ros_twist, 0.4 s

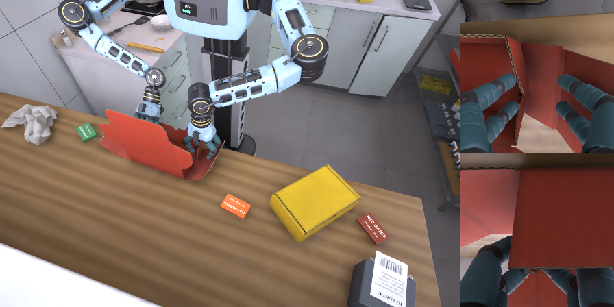R 466 -99 51, 72 1 -69, 0 100 1, 0, tips 18 -6 131, 19 10 131, -19 6 131, -19 -5 129. L 453 144 79, 0 -5 -100, 0 100 -5, 46, tips 19 31 131, 19 -31 131, -19 -31 131, -19 31 131. Base. Camera 911 418 730, -58 -22 -79, -37 93 1

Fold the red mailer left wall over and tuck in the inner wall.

right_twist: {linear: {x: 0.000, y: 0.000, z: 0.000}, angular: {x: 0.00, y: 0.00, z: 0.00}}
right_gripper: {position: 0.000}
right_thumb: {thumb_x: 0.000, thumb_y: 0.000, thumb_z: 0.000}
right_index: {index_x: 0.000, index_y: 0.000, index_z: 0.000}
right_middle: {middle_x: 0.000, middle_y: 0.000, middle_z: 0.000}
right_ring: {ring_x: 0.000, ring_y: 0.000, ring_z: 0.000}
left_twist: {linear: {x: 0.016, y: -0.045, z: 0.002}, angular: {x: 0.10, y: -0.39, z: 0.00}}
left_gripper: {position: 0.031}
left_thumb: {thumb_x: 0.000, thumb_y: -0.022, thumb_z: 0.000}
left_index: {index_x: 0.000, index_y: 0.021, index_z: 0.000}
left_middle: {middle_x: 0.000, middle_y: 0.020, middle_z: 0.000}
left_ring: {ring_x: 0.000, ring_y: -0.020, ring_z: 0.000}
cmd_vel: {linear: {x: 0.000, y: 0.000}, angular: {z: 0.000}}
